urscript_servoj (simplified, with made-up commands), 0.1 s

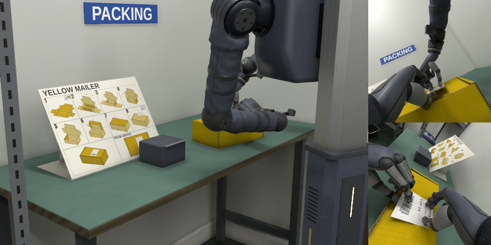R joints 81 21 -115 60 -38 46 97, 578 -64 100, 0 3 -100, -7 100 3, 26, tips 15 26 124, 24 67 125, 6 67 125, -10 40 66, -22 39 59. L joints 21 0 -79 77 -73 -82 108, 498 -84 110, 83 0 -55, -54 -18 -82, 7, tips 15 -31 125, 15 -62 126, 6 -44 74, -10 -41 66, -22 -39 59. Torso joints 759. Base. Camera -951 845 486, 88 -41 -23, -42 -91 0
right: servoj([1.4061, 0.3746, -2.0074, 1.0535, -0.6695, 0.8063, 1.6933])
right: rq_move(185)
right: set_thumb([0.015, 0.026, 0.124])
right: set_index([0.024, 0.067, 0.125])
right: set_middle([0.006, 0.067, 0.125])
right: set_ring([-0.010, 0.040, 0.066])
right: set_little([-0.022, 0.039, 0.059])
left: servoj([0.3710, -0.0050, -1.3786, 1.3352, -1.2745, -1.4284, 1.8777])
left: rq_move(237)
left: set_thumb([0.015, -0.031, 0.125])
left: set_index([0.015, -0.062, 0.126])
left: set_middle([0.006, -0.044, 0.074])
left: set_ring([-0.010, -0.041, 0.066])
left: set_little([-0.022, -0.039, 0.059])
set_torso([0.759])
set_base([0.000, 0.000, 0.0000])

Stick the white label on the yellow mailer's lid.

right: servoj([1.3864, 0.3699, -1.9985, 1.0323, -0.6636, 0.8123, 1.6714])
right: rq_move(184)
right: set_thumb([0.013, 0.025, 0.125])
right: set_index([0.024, 0.068, 0.125])
right: set_little([-0.021, 0.039, 0.059])
left: servoj([0.3572, -0.0072, -1.3851, 1.3509, -1.2837, -1.4421, 1.8650])
left: set_thumb([0.015, -0.031, 0.124])
